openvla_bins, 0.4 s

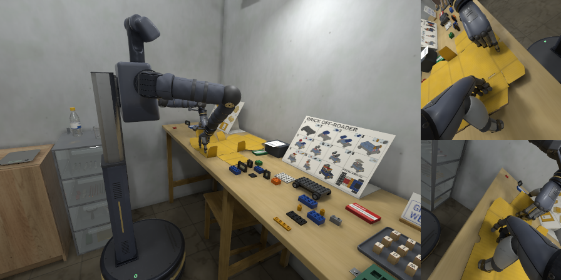R -49 57 1268, -3 95 32, -41 -31 86, 49, tips 15 3 125, 15 90 125, 6 44 74, -10 40 66, -21 39 59. L -64 -47 1465, -19 81 55, -49 -56 66, 73, tips 15 -3 125, 21 -91 126, 4 -91 126, -12 -91 122, -28 -93 108. Base. Camera 477, 3 -95 -32

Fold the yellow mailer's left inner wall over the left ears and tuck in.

128 133 130 128 128 128 129 128 128 128 128 128 128 128 128 128 128 128 128 128 128 128 126 137 134 128 128 128 193 128 128 128 128 128 128 129 128 127 128 128 128 128 128 128 128 128 128
